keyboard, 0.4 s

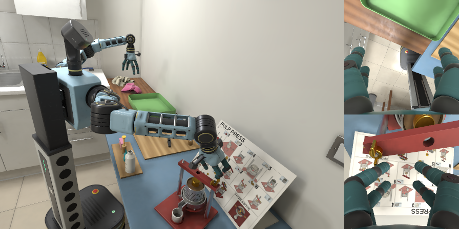R 206 483 552, 37 89 27, -58 0 81, 38, tips 18 -26 130, 19 28 131, -19 28 131, -19 -27 131. L -274 376 1425, 0 100 0, 75 0 -66, 112, tips 19 66 131, 19 -66 131, -19 -66 131, -19 66 131. Base. Camera 1508, 4 45 89, 100 -10 0

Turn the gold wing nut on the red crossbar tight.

R> d4 s8 z5 thumb 0 -1 0
